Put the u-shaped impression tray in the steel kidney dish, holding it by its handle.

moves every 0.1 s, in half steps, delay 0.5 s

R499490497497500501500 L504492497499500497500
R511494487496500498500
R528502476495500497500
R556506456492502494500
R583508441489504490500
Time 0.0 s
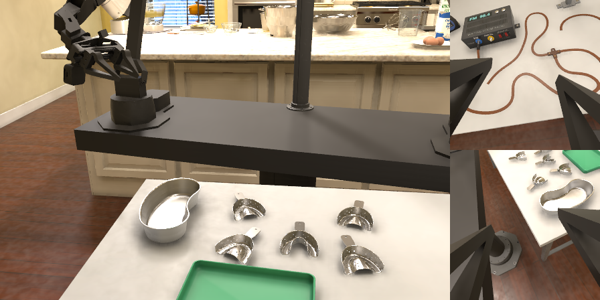C522 R444545479572549451449490415066 L693553424486558419414533538066

R604508427489508490500 L504490497496500498500
R614506416489510490500
R616506411491514491500
R616504406492518494500
R614504403496522496500
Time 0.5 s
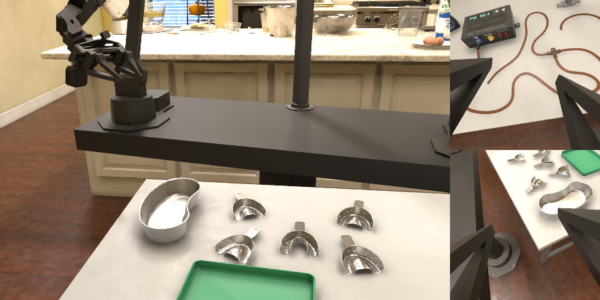C522 R449546475572547450448489415066 L693553424486558420414533539066

R616510404497524496500
R615516405501526498500
R616518408504528502500
R614522412507530504500
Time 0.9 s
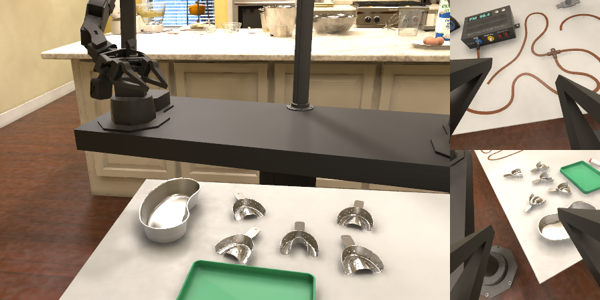C522 R466549464572542444443489418066 L693553424486558419414533539066

R615524414509532504500
R611526417510536503500
R611528417513536504500
R609530416517540502500
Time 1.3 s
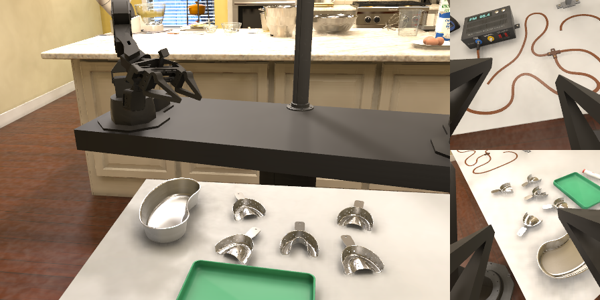C522 R483554450564542436433490426066 L693553424486558419414533539066

R610536414520540501500
R605540412521542499500
R600548416521540497500
R593554426525538495500
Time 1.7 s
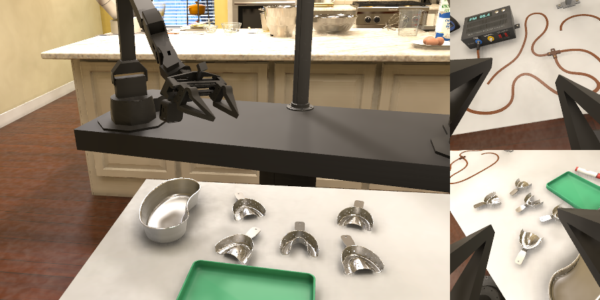C522 R500561437551549429422492438066 L693553424486558419414533539066

R588556437526536493500
R577554445527532491500
R564552454525528490500
R544544462521522490500
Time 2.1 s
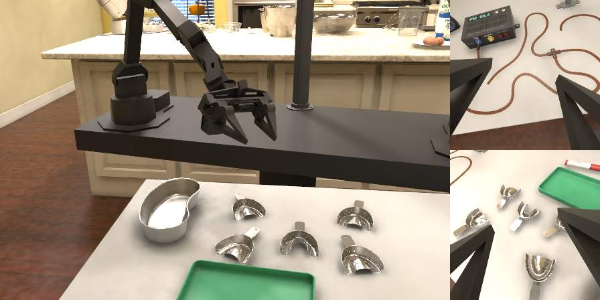C522 R516570424533559426410496457066 L693553424486558419414533539066

R522528466513518491500
R509508473508512493500
hold
R501476480
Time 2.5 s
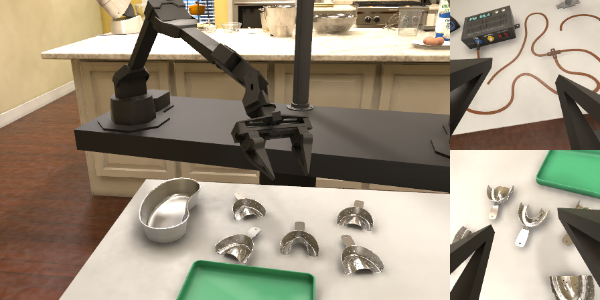C522 R527584414520570431403503475066 L693553424486558419414533539066

hold
hold
R496470489496504494500
R492470494498506490500
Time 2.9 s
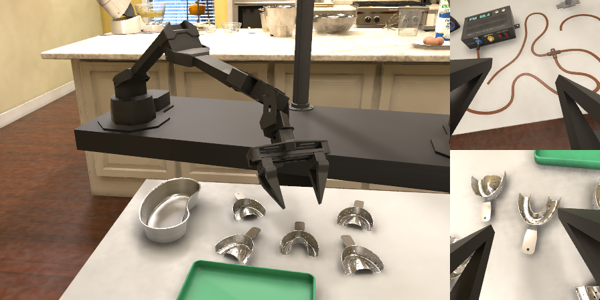C522 R531593411515577438401507485066 L693553424486558419414533539066

R487490498504512488500
R483516503509514487500
R482520500508514488500
R483522498506510492500
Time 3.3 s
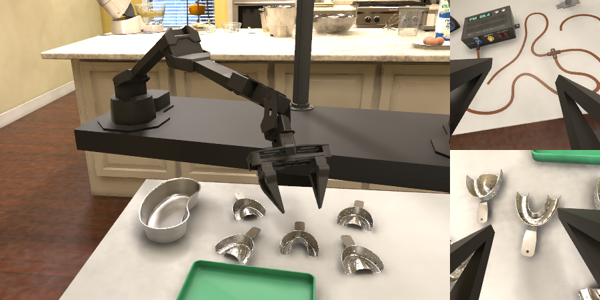C522 R531594411515577438401508486066 L693553424486558419414533539066

R487516496
R491506491500504496500
hold
R497484487
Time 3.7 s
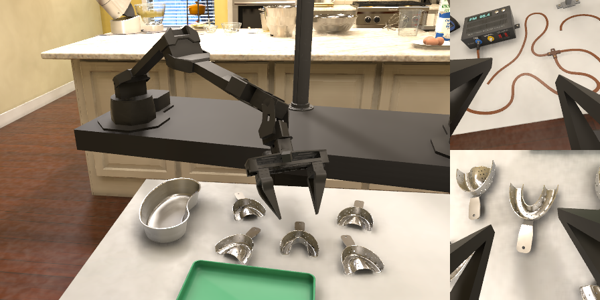C522 R529598412515580441401512491066 L693553424486558419414533539066

hold
hold
R499474488496502496500
R496448489494502495500
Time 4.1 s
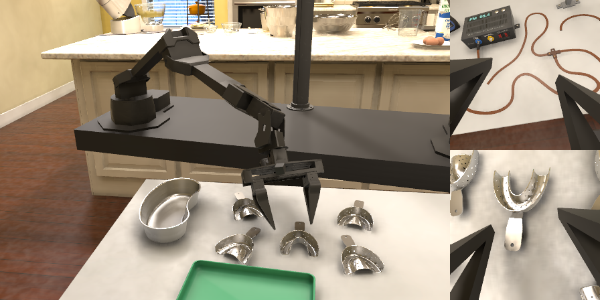C522 R528603413514581443401514495066 L693553424486558419414533539066

R496422494492500494500
R504418500
R514418503493498492500
R520452501494496495500
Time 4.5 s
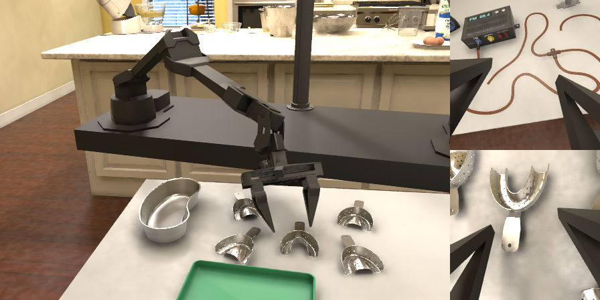C522 R527604413514581444401514495066 L693553424486557419414533539066

R520488501497496496500
R521500499498496499500
R519506498
R516496495
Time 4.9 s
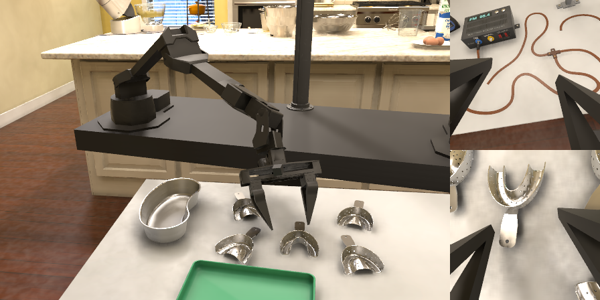C522 R527602414514582444401514495066 L693553424486557419414533539066

R516482495
hold
hold
R514478494496498496460
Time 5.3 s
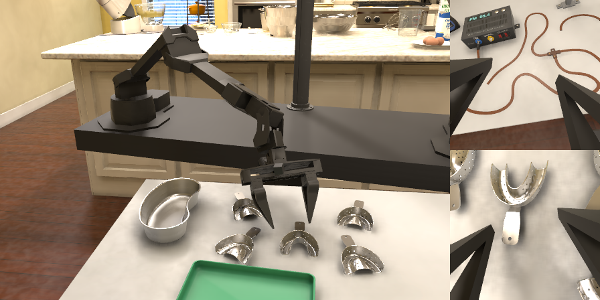C522 R527605415514583446401513494066 L693553424486557419414533539066

R514478494496498496460
R516478495496498496460
R518476496496498496473
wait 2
R510462494
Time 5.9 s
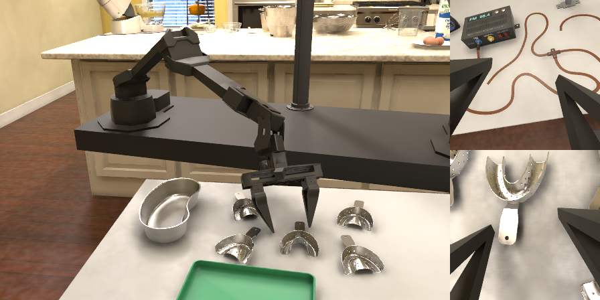C522 R527606415514583446401513495039 L693553424486557419414533538066

R499438493493500496500
R487412494492504494500
R470386496492508494500
R448366501488512492500
R418362508487518491500
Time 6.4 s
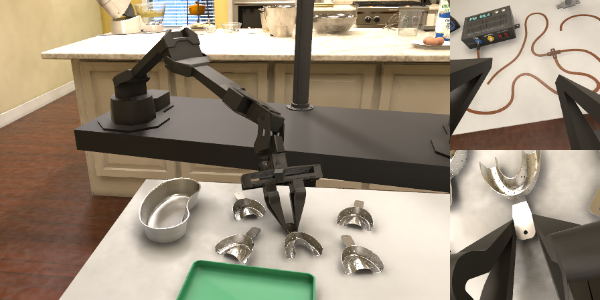C522 R527606414514583446401513495017 L693553424486557419414533538066

R390374519487522491500
R375394527488524492500
R368412532487522494500
R365430533489522495500
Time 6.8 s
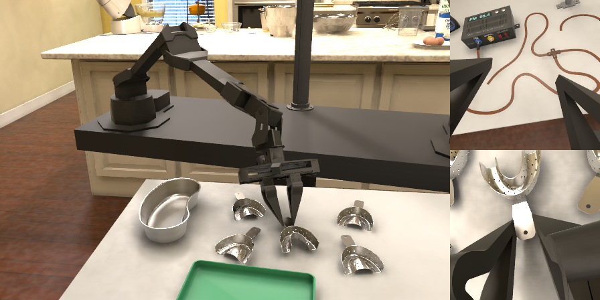C522 R524600416512583446401513497017 L693553424486557419414533538066

R366444536489522495500
R368458535489522495500
R377470535489520495500
R393482531489516495500
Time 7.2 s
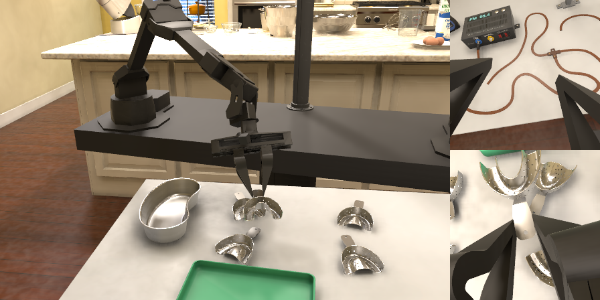C522 R507589421507582443401515509017 L693553424486557419414533538066

R415492527491510496500
R439502519495506497500
R463500511
R481490502
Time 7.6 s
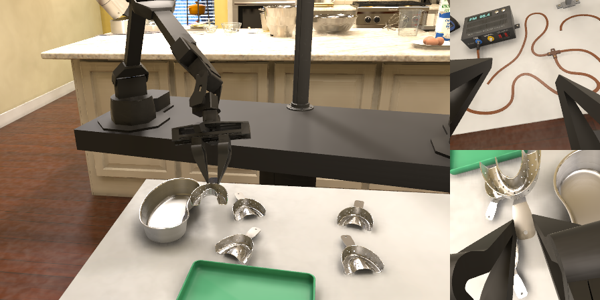C522 R486588428501581441403516521017 L693553424486557419414533538066

hold
hold
hold
R488490492496502498500
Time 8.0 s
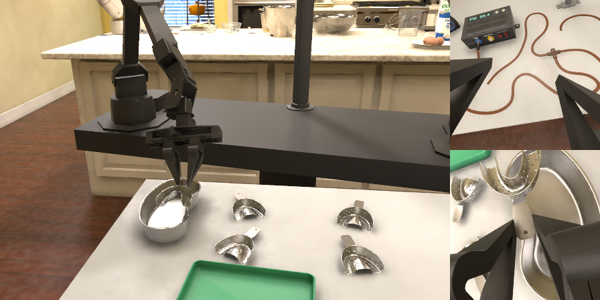C522 R475592432498581441405516525017 L693553424486557419414533538066

R479508489498504499500
R476524486500504500500
R479536483504504502500
R488536485504502502500
R496528487502502501500
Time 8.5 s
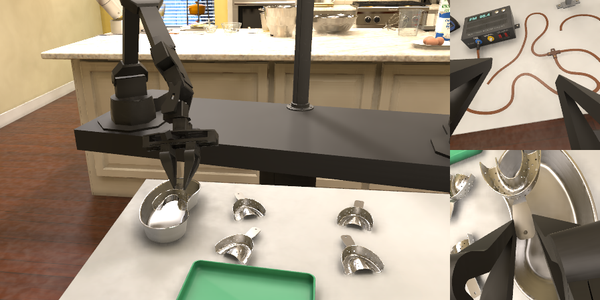C522 R474593433498581441404516525017 L693553424486557419414533538066

R501514485500500500500
R502506483
hold
R502490483496500498500
